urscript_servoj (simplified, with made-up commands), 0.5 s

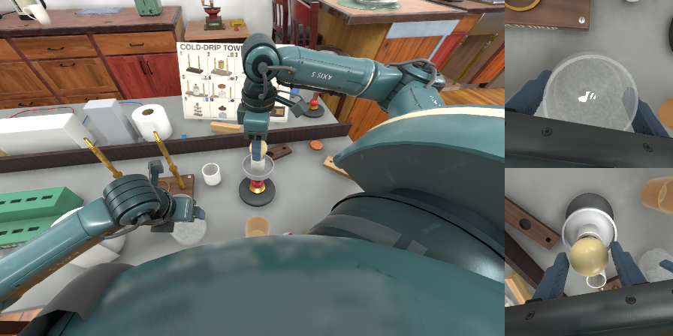R joints 70 67 -62 127 -91 102 -166, 356 -273 207, 0 -1 -100, -68 73 -1, 54. L joints 60 17 -81 115 -132 90 53, 370 -37 94, 26 -21 -94, -62 -78 0, 92. Torso joints 496. Base. Head -38 50. Camera 90 -47 539, 51 -39 -77, -61 -79 0
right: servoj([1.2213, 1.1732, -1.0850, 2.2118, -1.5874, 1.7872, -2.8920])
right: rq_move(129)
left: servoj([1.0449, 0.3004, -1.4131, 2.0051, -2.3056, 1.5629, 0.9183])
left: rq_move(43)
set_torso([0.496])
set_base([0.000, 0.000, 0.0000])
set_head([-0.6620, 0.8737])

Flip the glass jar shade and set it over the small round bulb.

right: servoj([1.2199, 1.1730, -1.0840, 2.2120, -1.5876, 1.7869, -2.9107])
right: rq_move(160)
left: rq_move(65)
set_base([0.000, 0.000, -0.0002])
set_head([-0.6604, 0.8734])
